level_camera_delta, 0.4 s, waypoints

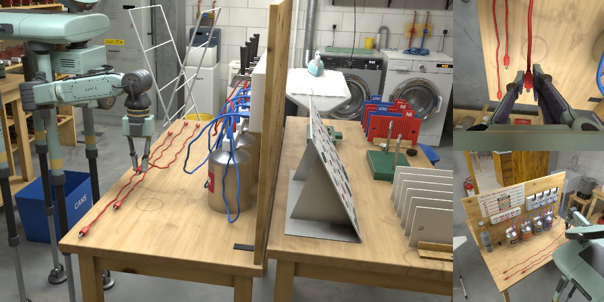R -241 515 1201, 0 100 -6, 100 -1 -2, 15. Base. Camera 1458, 1 36 93, 100 -3 0

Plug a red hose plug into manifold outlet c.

R560412611522469490485 B500500500
